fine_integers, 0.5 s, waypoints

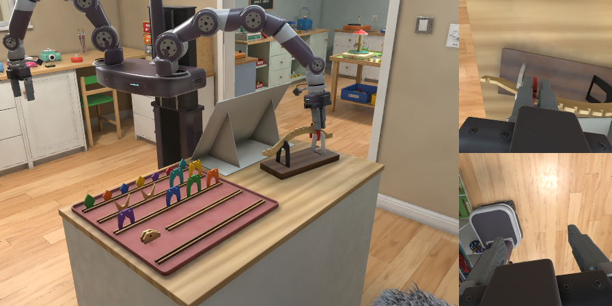R 321 -432 199, 0 0 -100, 0 -100 0, 94. L -193 681 146, 6 20 -98, 95 -31 -1, 14. Base. Camera 1178 1270 650, -74 -54 -39, -59 81 0
32093,-43158,19886,31413,1,-4,9400,-19303,68117,14623,-24323,-17642,-2490,1366,0,0,0

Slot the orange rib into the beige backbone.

32093,-43188,19870,31417,0,-23,9400,-14223,66560,18686,-23078,-19314,-2180,1366,4,-11,6
